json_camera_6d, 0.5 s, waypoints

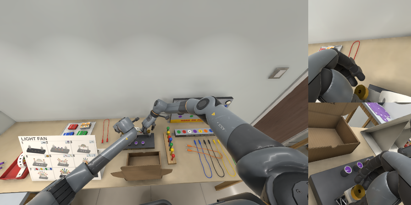R -37 211 767, 0 75 66, -83 37 -42, 35, tips 16 20 123, 26 73 124, 6 70 123, -13 40 66. L -229 216 761, 1 74 67, 79 41 -47, 36, tips 17 -21 123, 26 -73 124, 6 -73 124, -13 -40 66. Base. Camera 782, 0 -74 -67
{"right": {"position": [-0.037, 0.211, 0.767], "rotation": [0.559, 0.549, -0.621, -0.829, 0.373, -0.416], "gripper": 0.035, "thumb": [0.016, 0.020, 0.123], "index": [0.026, 0.073, 0.124], "middle": [0.006, 0.070, 0.123], "ring": [-0.013, 0.040, 0.066]}, "left": {"position": [-0.229, 0.216, 0.761], "rotation": [0.618, -0.530, 0.581, 0.786, 0.406, -0.466], "gripper": 0.036, "thumb": [0.017, -0.021, 0.123], "index": [0.026, -0.073, 0.124], "middle": [0.006, -0.073, 0.124], "ring": [-0.013, -0.040, 0.066]}, "base": [0.000, 0.000, 0.000]}

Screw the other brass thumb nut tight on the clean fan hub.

{"right": {"position": [-0.040, 0.213, 0.767], "rotation": [0.599, 0.528, -0.602, -0.800, 0.403, -0.444], "gripper": 0.038, "thumb": [0.016, 0.020, 0.123], "index": [0.026, 0.072, 0.124], "middle": [0.006, 0.077, 0.126], "ring": [-0.013, 0.040, 0.066]}, "left": {"position": [-0.229, 0.217, 0.760], "rotation": [0.577, -0.537, 0.615, 0.816, 0.385, -0.431], "gripper": 0.036, "thumb": [0.017, -0.021, 0.123], "index": [0.026, -0.074, 0.124], "middle": [0.006, -0.073, 0.124], "ring": [-0.013, -0.041, 0.066]}, "base": [0.000, 0.000, 0.000]}
